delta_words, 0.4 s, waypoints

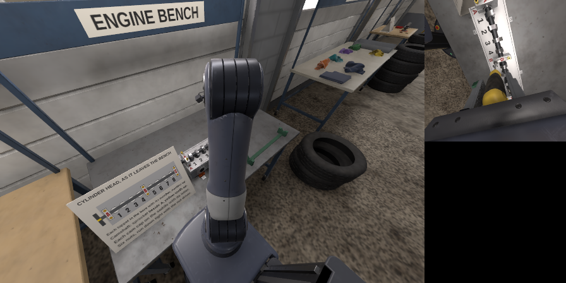R 21 452 556, 0 100 -1, -63 1 77, 45. Base. Head -40 48. Camera 778, 0 74 67, 100 0 0

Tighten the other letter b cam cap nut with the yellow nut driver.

R right 0 ccw 11 B500500500 E501500
